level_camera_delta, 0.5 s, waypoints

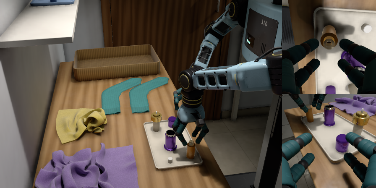R 162 622 1023, -36 21 -91, -93 0 36, 49, tips 19 -32 131, 19 32 131, -19 32 131, -19 -32 131. L 148 616 805, 0 100 0, -98 0 -20, 29, tips 19 23 131, 19 -23 131, -19 -23 131, -19 23 131. Base. Camera 1466, -1 48 88, 100 3 0

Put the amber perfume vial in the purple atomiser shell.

R500500500500500500501t500500500i500500500m500500500r500500500 L500501501500500500486t500492500i500507500m500509500r500491500 B500500500
